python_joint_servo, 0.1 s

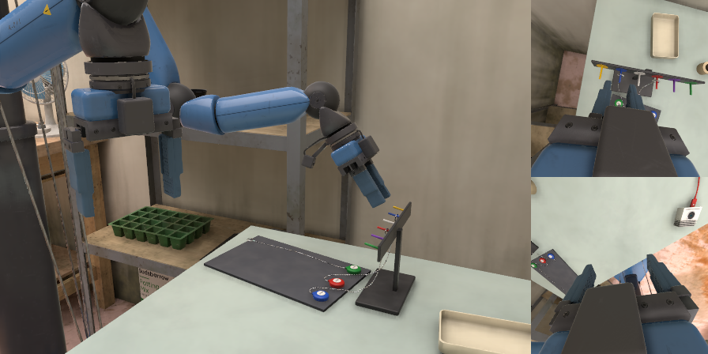R joints -24 48 62 0 -110 24, 633 30 303, 0 0 -100, 0 -100 0, 94. L joints 37 19 81 8 -66 -13, 573 555 171, 52 24 -82, 42 -91 0, 30. Torso joints 801. Camera 1145 -164 478, -76 58 -28, 61 79 -1
right.servo_j([-0.418, 0.838, 1.090, 0.000, -1.928, 0.418])
right.gripper.move(0.094)
left.servo_j([0.647, 0.336, 1.412, 0.131, -1.155, -0.230])
left.gripper.move(0.030)
torso.move(0.801)

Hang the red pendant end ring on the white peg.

right.servo_j([-0.418, 0.839, 1.088, 0.000, -1.927, 0.418])
left.servo_j([0.647, 0.346, 1.387, 0.132, -1.140, -0.232])
